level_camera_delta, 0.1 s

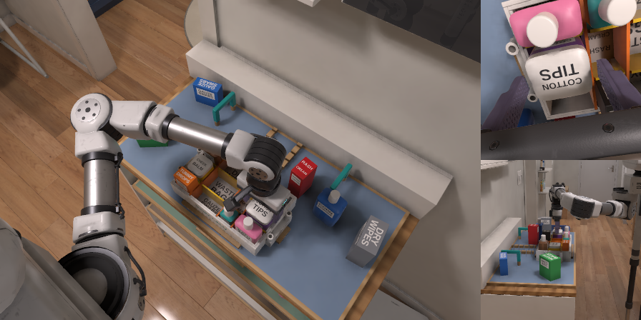R 30 794 336, -1 100 -1, -77 0 63, 77. Base. Camera 908, -2 86 51, 100 3 0

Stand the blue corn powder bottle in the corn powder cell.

R504453500500500500500 B500500500
